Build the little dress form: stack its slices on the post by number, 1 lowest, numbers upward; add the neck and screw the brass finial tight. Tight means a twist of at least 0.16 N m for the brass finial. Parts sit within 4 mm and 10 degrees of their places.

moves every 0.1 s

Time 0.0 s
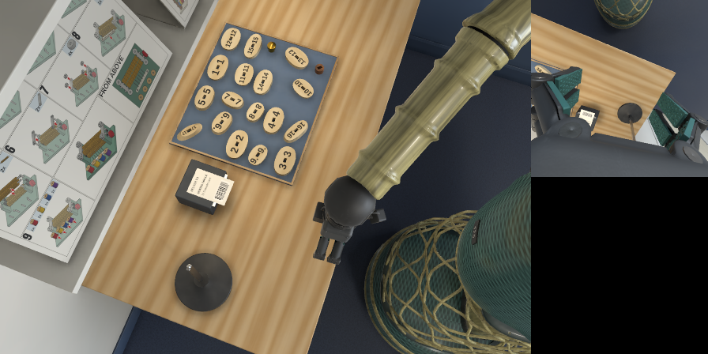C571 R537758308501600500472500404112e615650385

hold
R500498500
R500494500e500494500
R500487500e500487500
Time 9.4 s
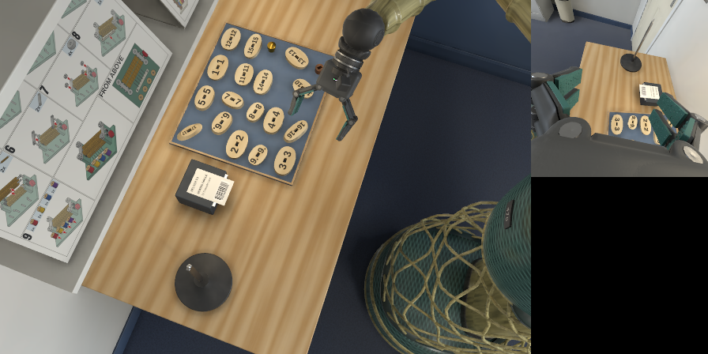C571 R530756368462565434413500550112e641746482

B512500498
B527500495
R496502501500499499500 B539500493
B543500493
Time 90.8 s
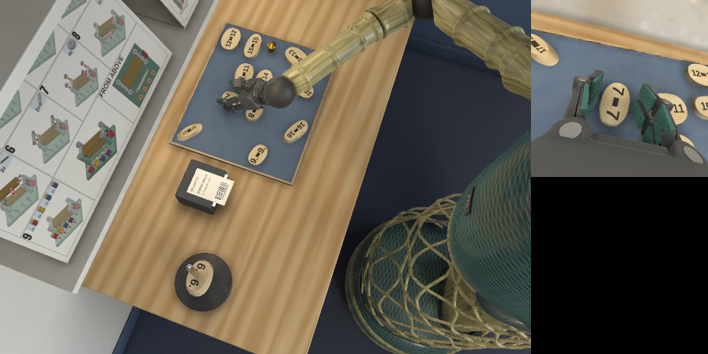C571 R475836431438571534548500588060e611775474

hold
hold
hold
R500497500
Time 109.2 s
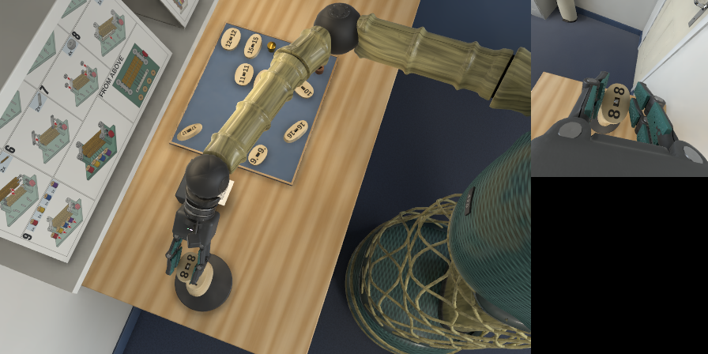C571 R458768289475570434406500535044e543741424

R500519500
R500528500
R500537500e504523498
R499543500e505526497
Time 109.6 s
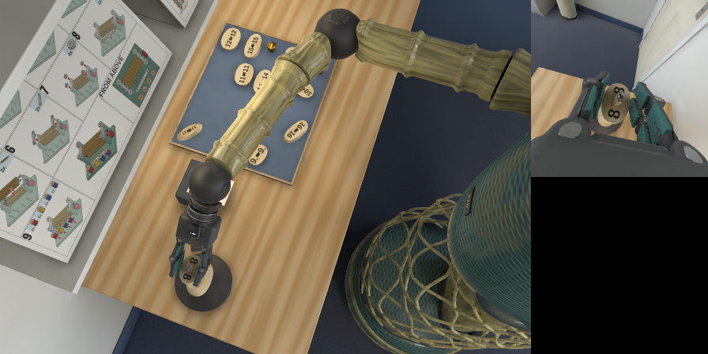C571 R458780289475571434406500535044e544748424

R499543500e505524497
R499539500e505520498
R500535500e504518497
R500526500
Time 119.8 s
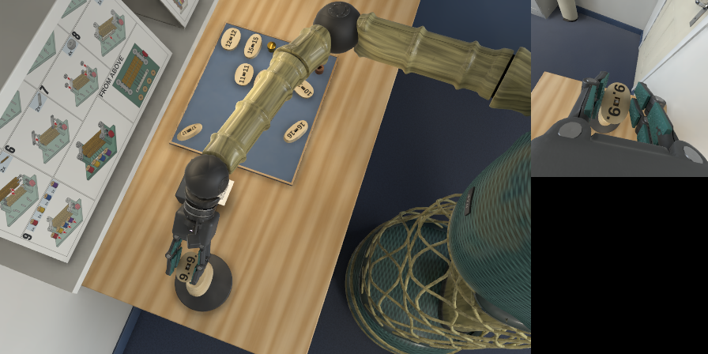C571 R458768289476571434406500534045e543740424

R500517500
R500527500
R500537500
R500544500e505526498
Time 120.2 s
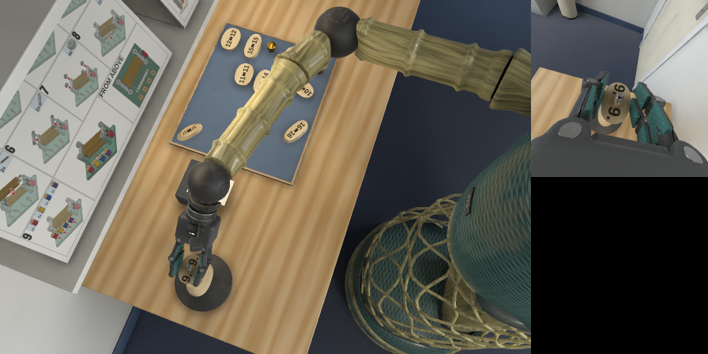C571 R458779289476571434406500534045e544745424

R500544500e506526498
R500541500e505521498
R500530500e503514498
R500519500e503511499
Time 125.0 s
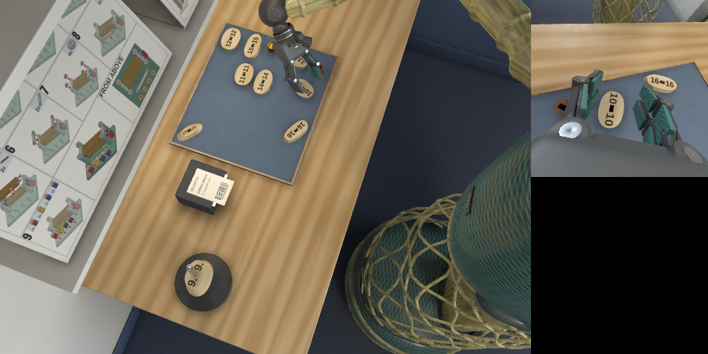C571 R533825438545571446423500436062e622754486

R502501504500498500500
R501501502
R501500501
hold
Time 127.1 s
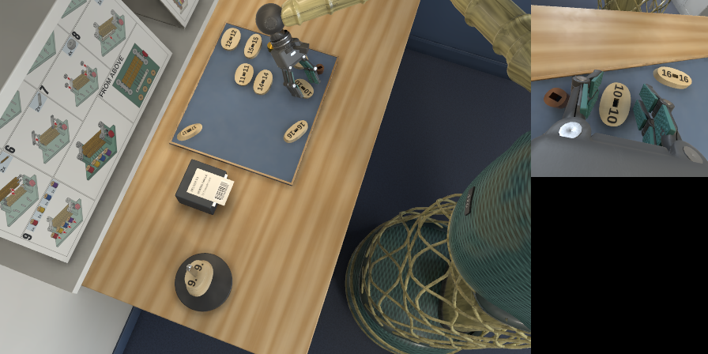C571 R532835439547571447426500433062e618758483

R500503499
hold
hold
hold
R500500500500499500478
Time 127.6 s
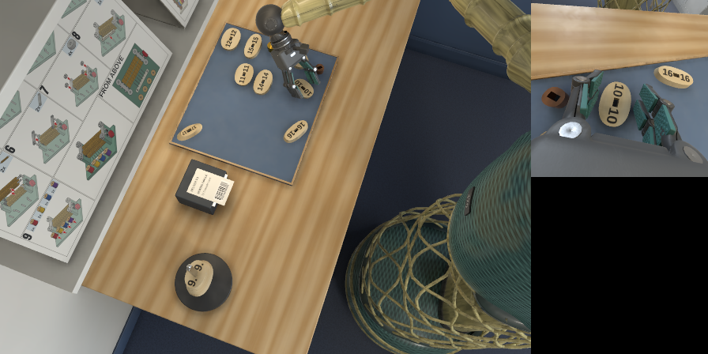C571 R532835439547571448426500433062e618759483

hold
hold
hold
hold
hold
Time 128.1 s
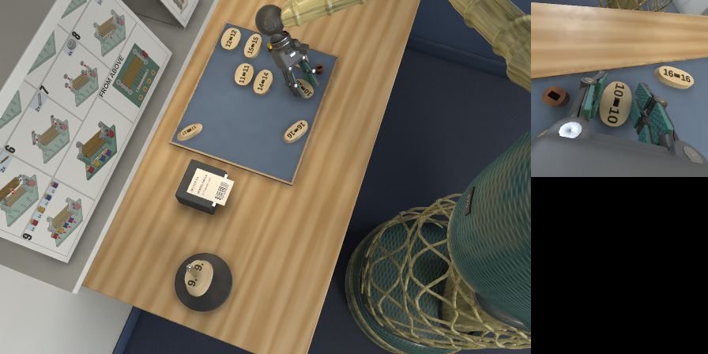C571 R532836439548571448427500432049e618759483

R500492499
R500481498
R497469492500502500500
R492463482500505499500
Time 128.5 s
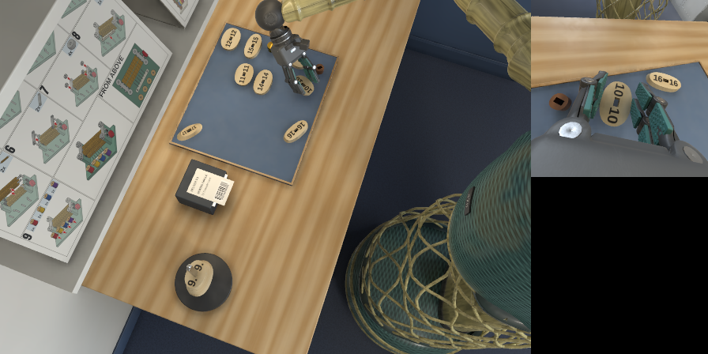C571 R531826437547571447425500434049e619756484

R486463470500507500500
R481470460500509500500e490499497
R478476454499511500500
R477478453499512500500
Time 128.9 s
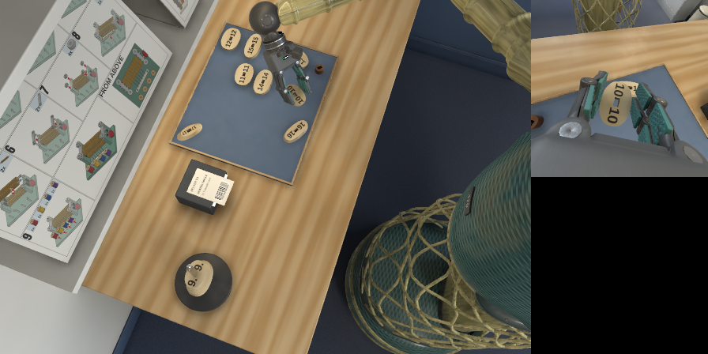C571 R522814420539571441417500445049e616754484

R477477454499512500500
R477478453499511500500
R477478452499511500500e484502493
R477478452500512501500e483503492
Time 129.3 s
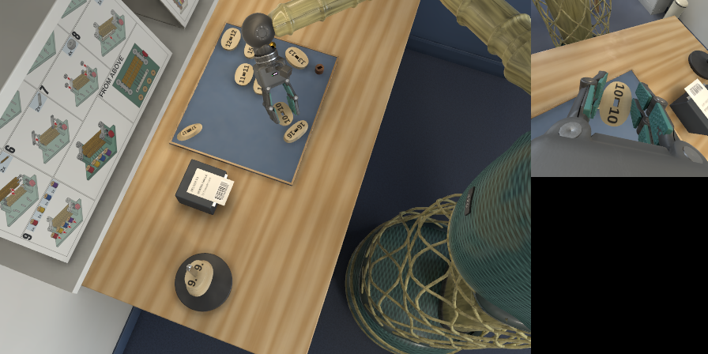C571 R513804400529571436409501459049e608753481

R477478453500512501500
R477477453499512501500
R477478453499512500500
R477478453499511500500
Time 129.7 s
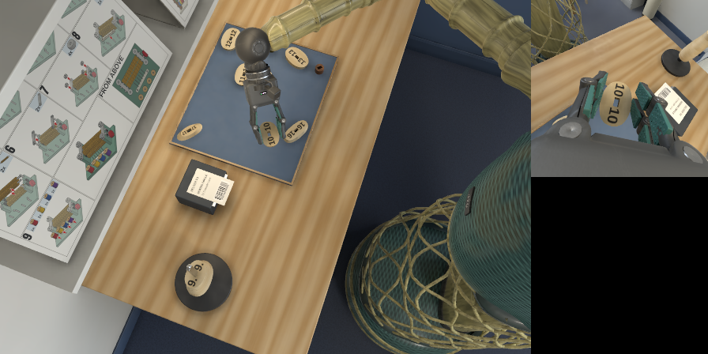C571 R503795380518571432403501475049e599753477

R477478453499511501500e477499488
R478478453500512501500e477499487
R478478453500512501500e476497486
R477477453499512501500
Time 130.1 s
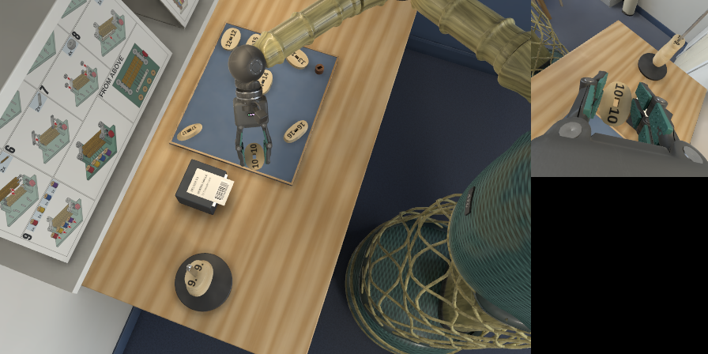C571 R493786360506571430400500491049e588751471

R477478453499511500500
R476478453500511500500
R476478453500512501500
R477478453500512501500e471489479
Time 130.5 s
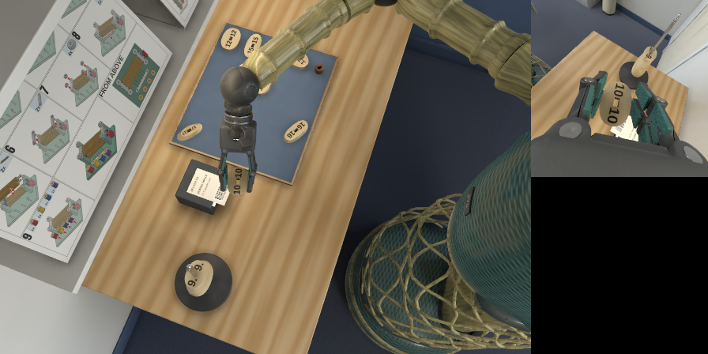C571 R483776340495571430400500508049e575746463

R477477453500512501500e470489476
R477478453499512501500
R477478454499512501500
R477479453500511501500
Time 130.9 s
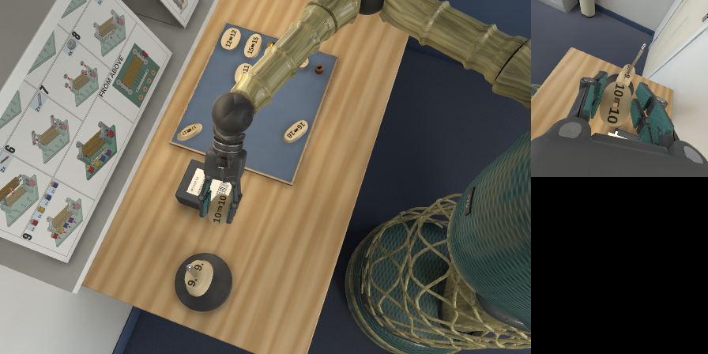C571 R474767320483571431403500525049e562740452

R476480453500510501500
R476485451500508501500e469487463
R477490451500506501500
R477495453
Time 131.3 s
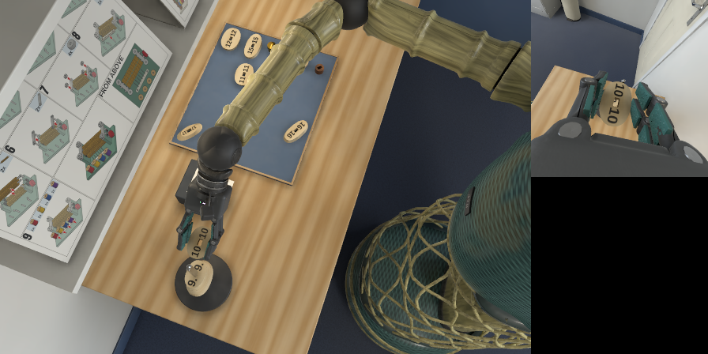C571 R464761299476571434406500534049e549734436

R481499462
R487504474
R493505488
R497505496
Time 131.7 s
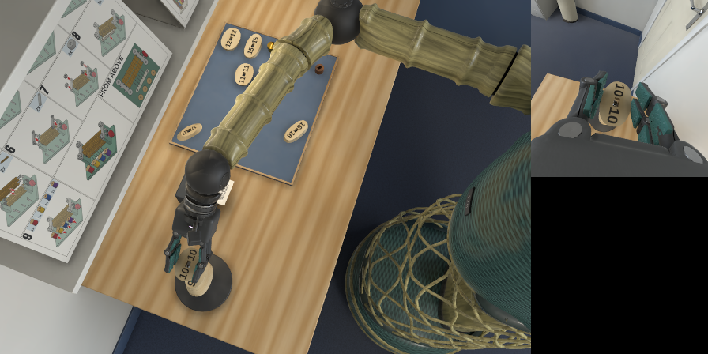C571 R459762290475571434406499535049e542733426

R499503499
hold
hold
hold
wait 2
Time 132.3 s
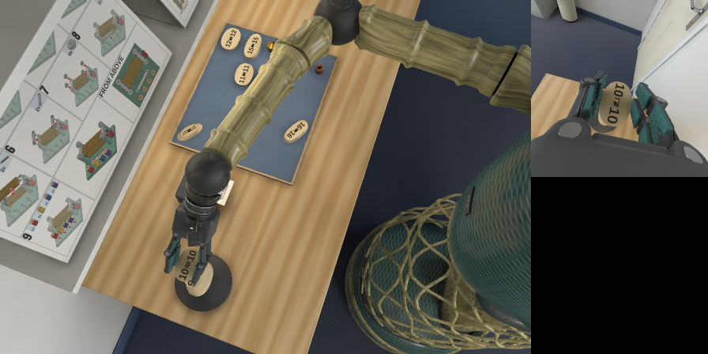C571 R459763289475571434406499535049e542733425

R499504499
R498508499
R498510499
R499510500
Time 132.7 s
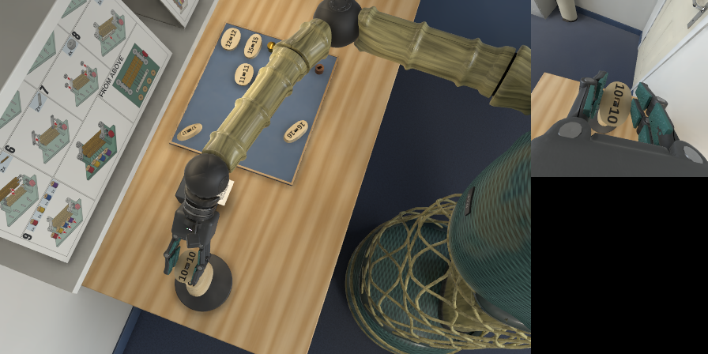C571 R458766289475571434406499534049e542735425

R500509500
R500510500
R500515499e502512500
R500524499
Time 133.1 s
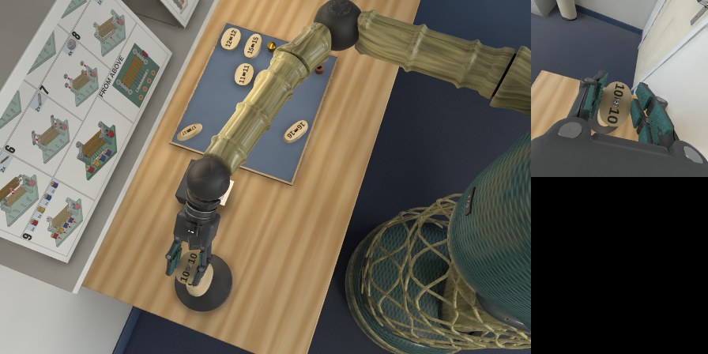C571 R458772289475571434406499534049e543738425

R500534500
R500541500
R500541500
R500537500
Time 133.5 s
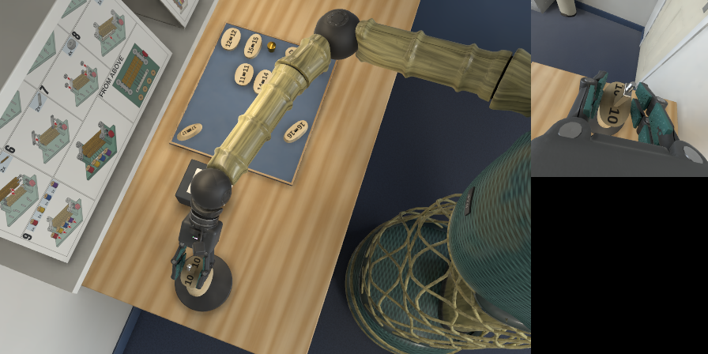C571 R458789289475571434406499534049e544746424

R500527500
R500517500
R500508500e501508498
R500505500
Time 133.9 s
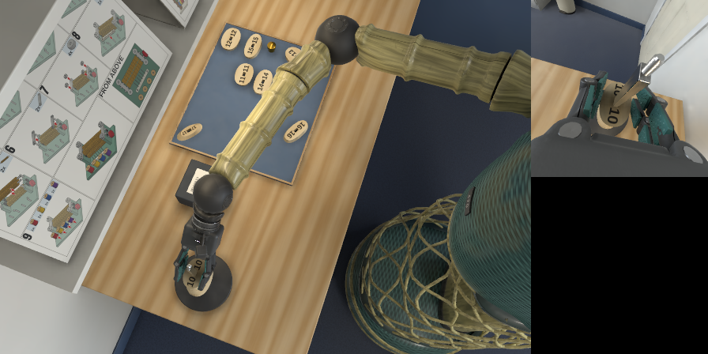C571 R458795289475571434406499535049e545751423

hold
hold
R500501500500499499515
hold
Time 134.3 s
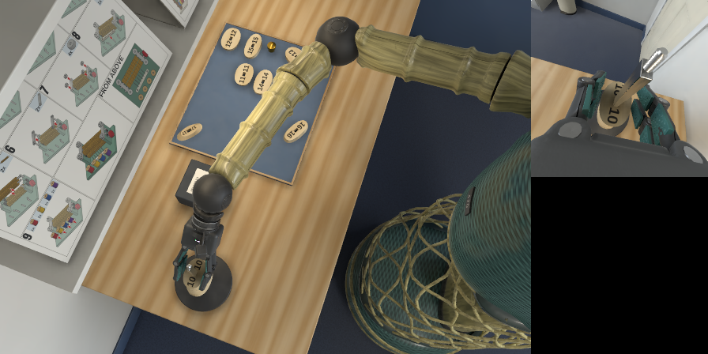C571 R458796289476571433406500534062e545752423

hold
hold
R501498501
R504495510
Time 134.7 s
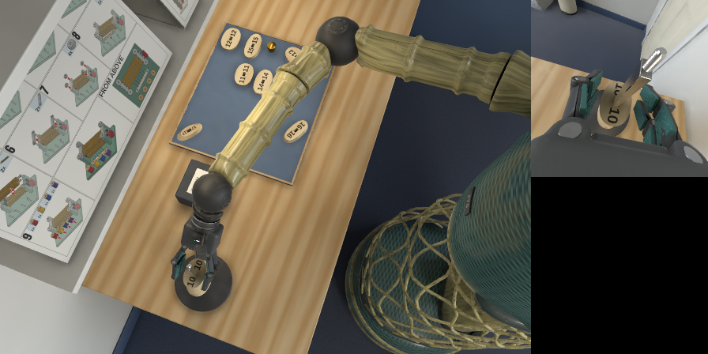C571 R458796290476571433406500534064e545752423

R508490522
R511486533
R513485540
R513489544500500500500
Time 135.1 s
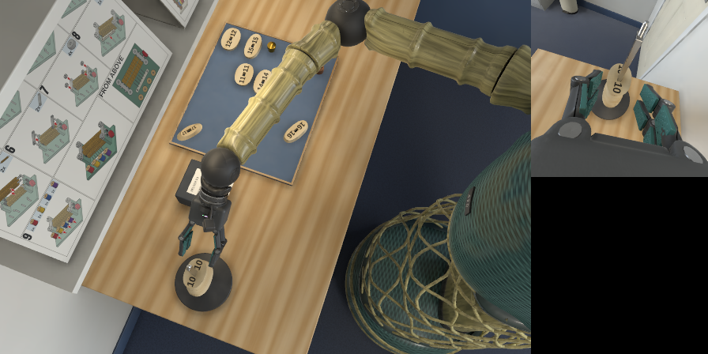C571 R463790305476571433406500534064e551749435

R513495547e526499536
R511502551e528505534
R509509553500499500500e530507533
R507513554e530508530
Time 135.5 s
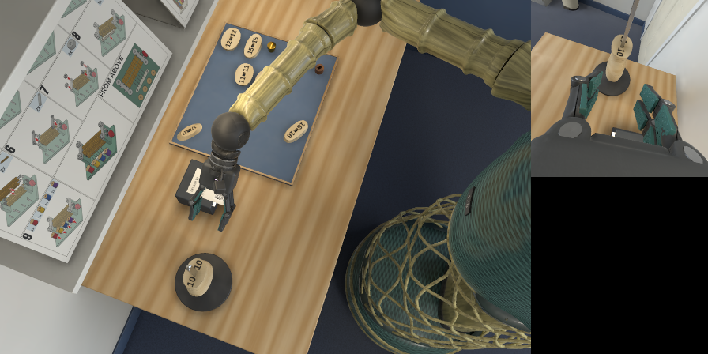C571 R468792327476570433406499534064e563750450

R507513553500498499500e530507528
R507514553e530506526
R507514553e530507524
R507514553501499500500
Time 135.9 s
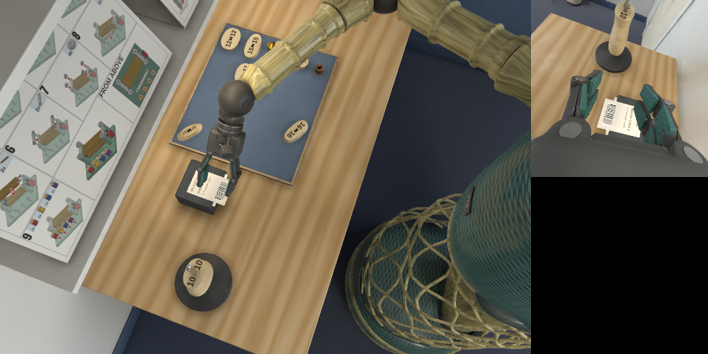C571 R471797350477571433405500532064e577753462

R507514552
R506513553
R507513553500499500500
R507514553e527507515
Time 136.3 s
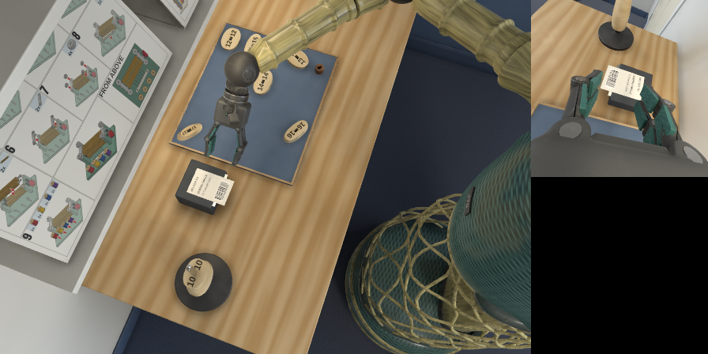C571 R474803373478571433405499531064e589754471

R507514553
R507514552500499499500
R507513552
R507513552
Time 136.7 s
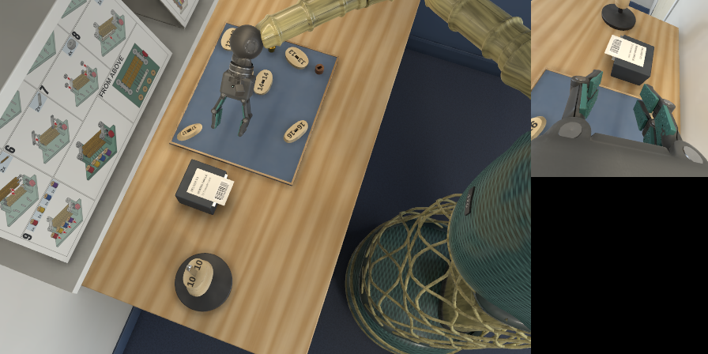C571 R477809396479571432405500530064e600755476

R507514553501499500500
R507513553e518504507
R507513552500499500500
R507514552
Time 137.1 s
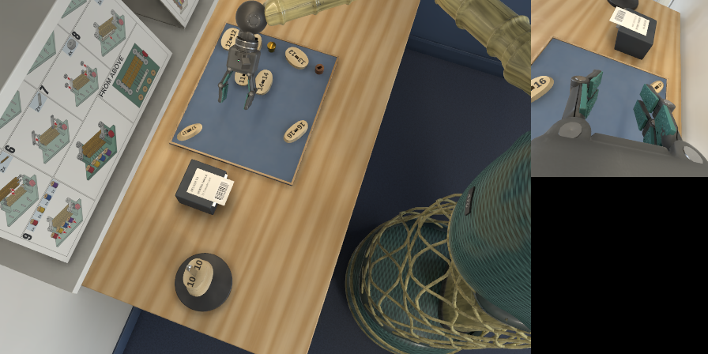C571 R480815419479570432404500529064e608757480

R506513552
R507514553501499500500
R507514553
R506513550
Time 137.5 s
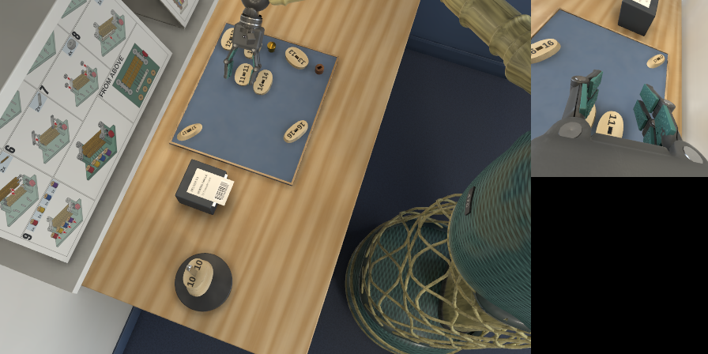C571 R483821443480571432404499528064e612757482

R506512547500499499500
R505509537
R503506526e500505498
R502504516e500504499
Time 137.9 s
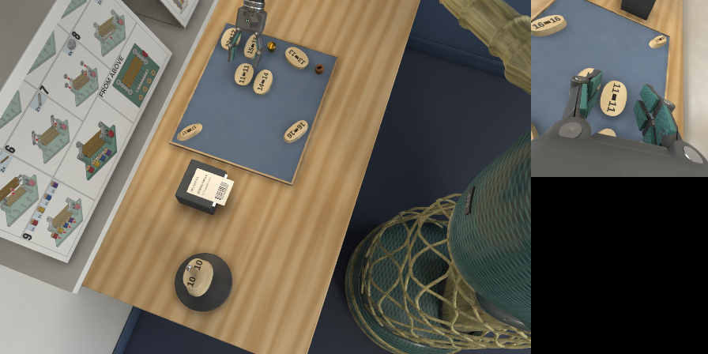C571 R485825458481570431404500527064e612758481

R502502510
R501501506
R500501504
hold
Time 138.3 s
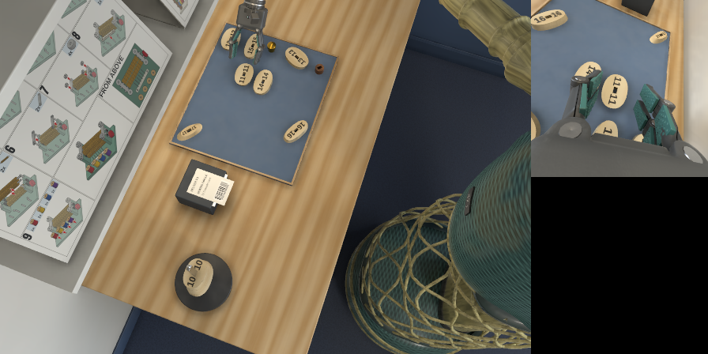C571 R485826460481571432404500527064e612758481

R500500501
hold
hold
hold
R502509499
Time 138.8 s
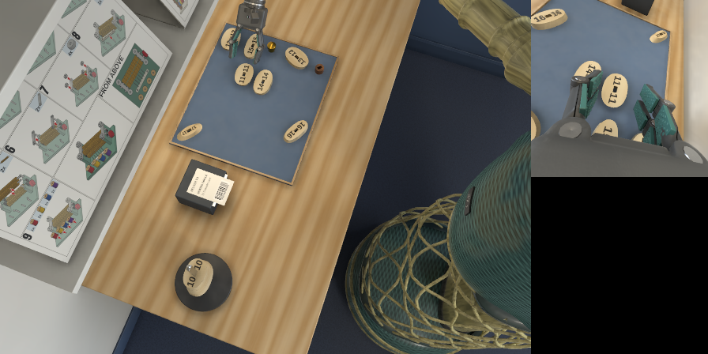C571 R485826461481571432404500527064e612758481

R504519500
R503523500
R501521499
R499513495
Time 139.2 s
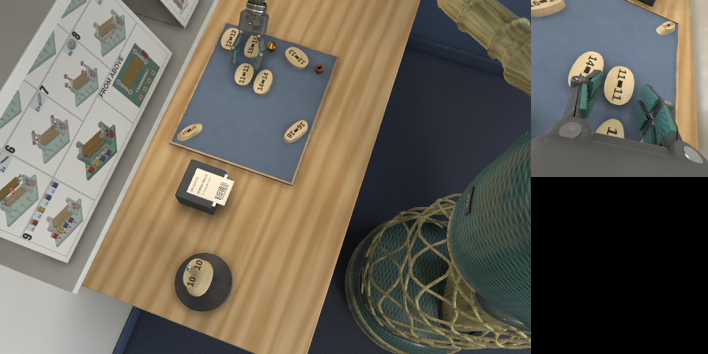C571 R486834461481570432404500527064e611762480

R498505492
R497501490
R497500489
R497499489
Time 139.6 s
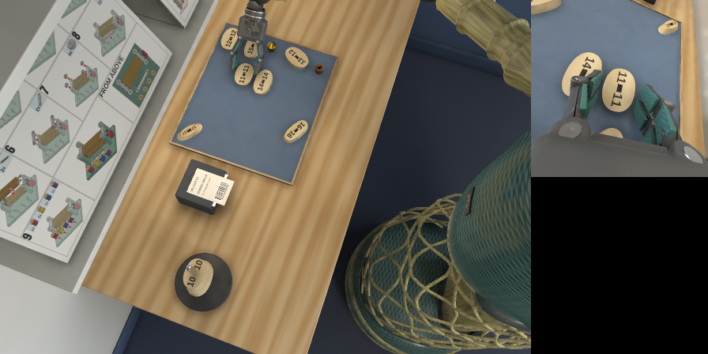C571 R485836457481571432404500527064e610762479

R498499489
R498499489
R498500491
R498500494
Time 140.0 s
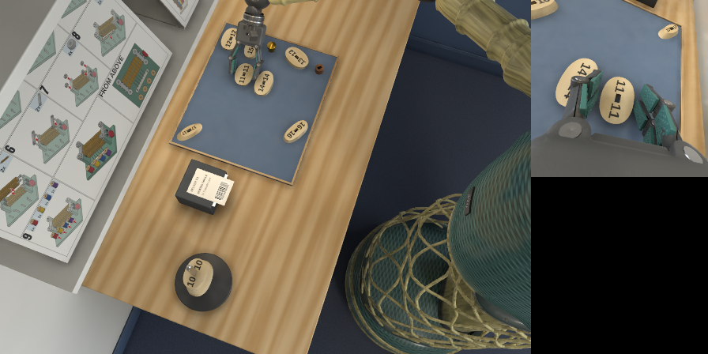C571 R484836453481571432404500527064e610763479

R499499496
R499499497
hold
hold
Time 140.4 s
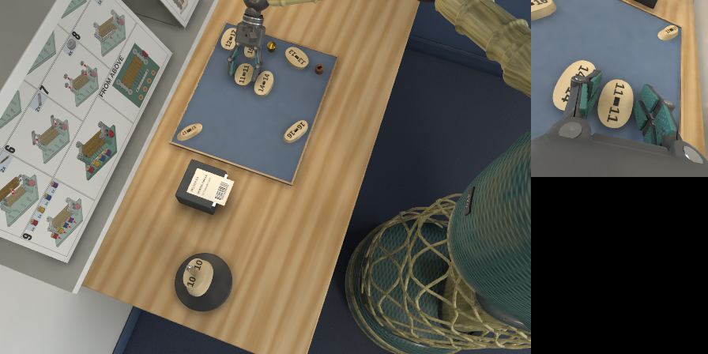C571 R484836452481571432404500527064e610763479

hold
R501499500500500500482
hold
hold
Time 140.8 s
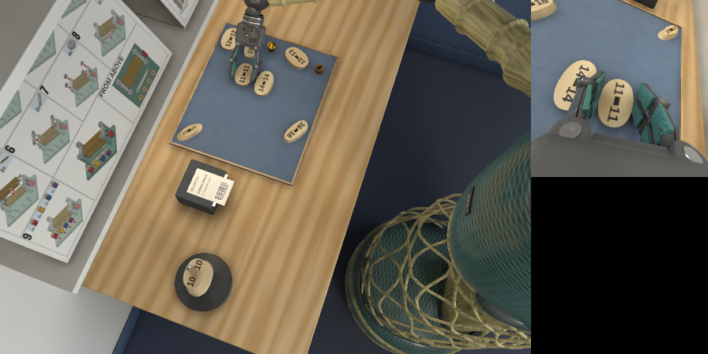C571 R484836452481571432404500527054e610763479

hold
R500493498
R500481498
R499469492
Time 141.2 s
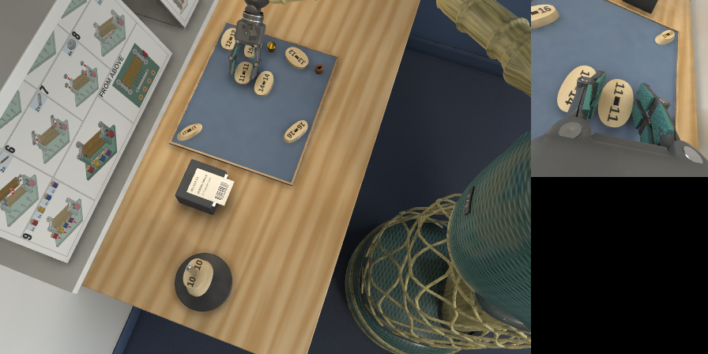C571 R484831451481571432404500527054e611761480

R497462481
R495464468
R493470458500500500500e498494501
R493476451
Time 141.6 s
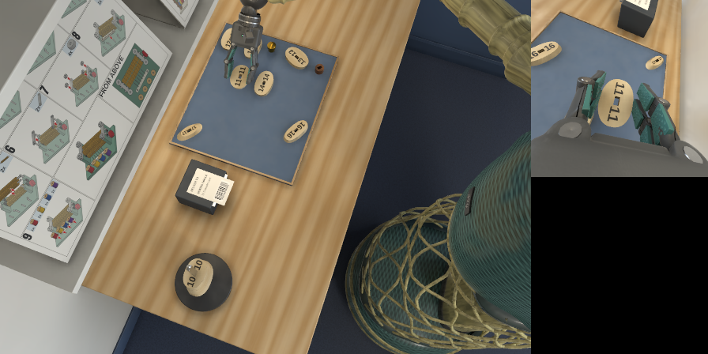C571 R481817437481571432404500527054e611756481

R492478449500501500500
R492477449
R492477449499501500500
R492477450
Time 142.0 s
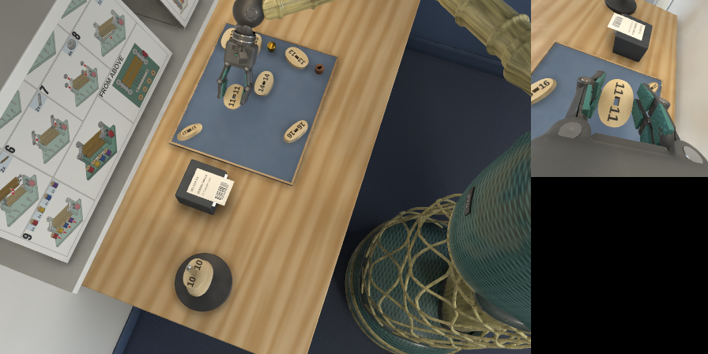C571 R478807415480571433404501529054e607753480

R493477450e485497494
R493478449500501500500e482498492
R492478449
R492477450
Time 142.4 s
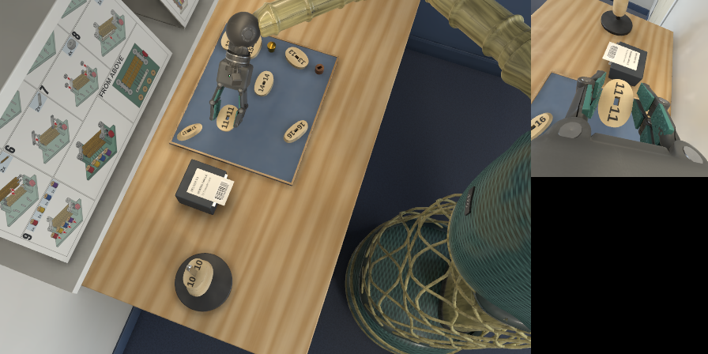C571 R475798393479571433405501530054e599751477

R493478450500501501500
R492477449
R493478450500501500500
R492478450e475496485
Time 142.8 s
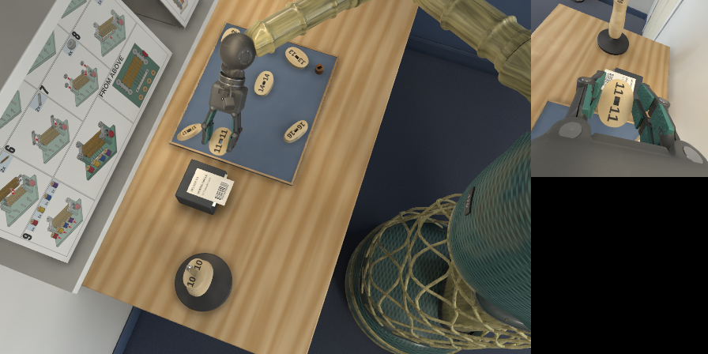C571 R471789372478571433405500531054e589747472

R492477449499501500500e473495483
R492477449e472491482
R493477449500501500500e472490481
R493478449
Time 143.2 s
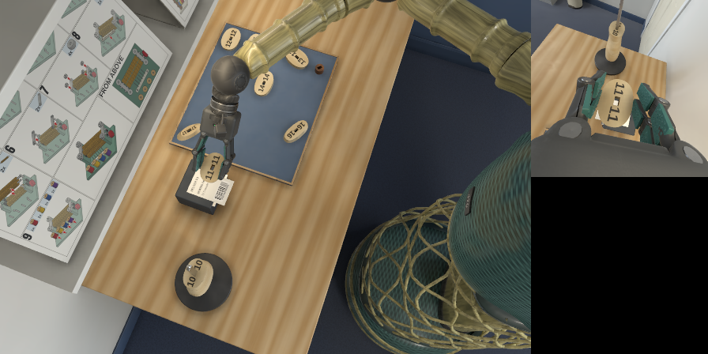C571 R468779350478571433405501532054e576744464

R493478449500501500500
R492477450
R493478450500501501500
R493477449
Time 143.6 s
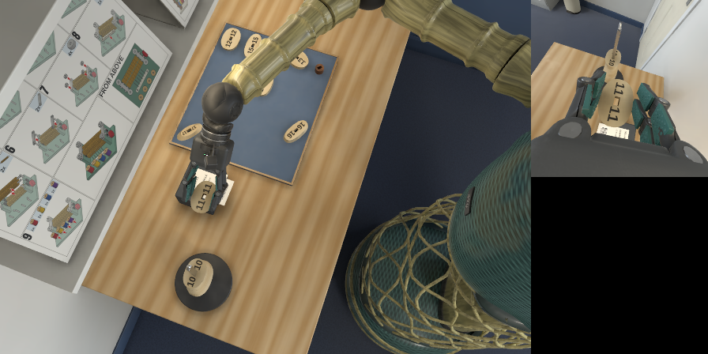C571 R465769328477571434406500533054e563738454

R493478449499501500500e472489470
R492481449e472491467
R492485448500501500500e473490466
R493490448
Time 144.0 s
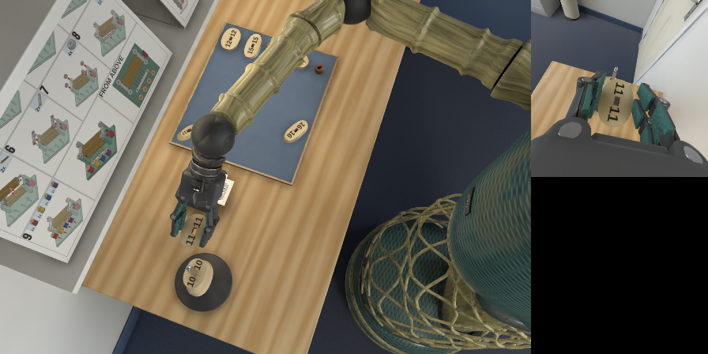C571 R461762306476571434406501534054e551733439

R494495449
R495499459
R496503474
R498505487
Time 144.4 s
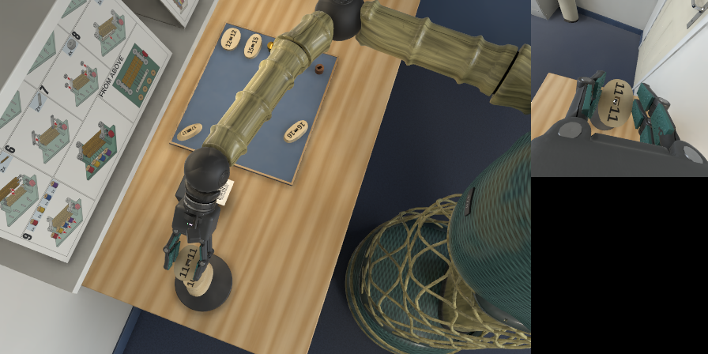C571 R459762290476571434406501535054e543731427

R499505496
R499503499
hold
hold
hold
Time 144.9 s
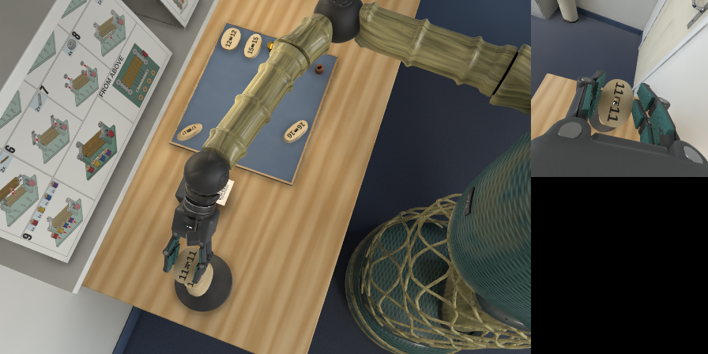C571 R459763290476571434406500535054e542731426

hold
hold
R499504499
R499507499
R499509499
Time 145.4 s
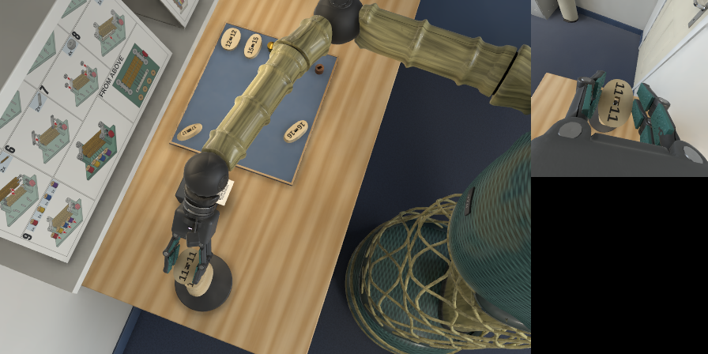C571 R458765290476571434406500535054e542732425

R499509500
R500509500
R501509500
R501513500
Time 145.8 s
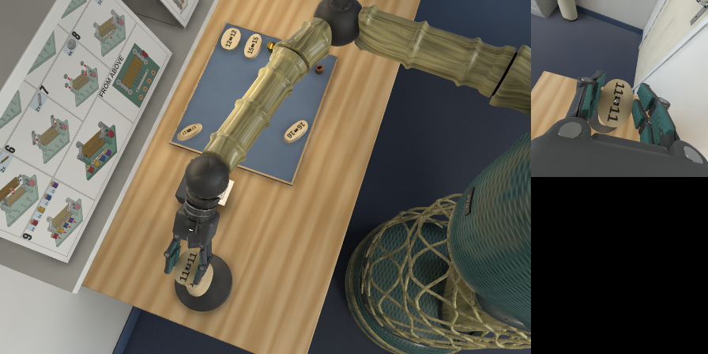C571 R458769290476571434406500535054e542734425

R500520500
R500531500e502520498
R500538499
R500538499
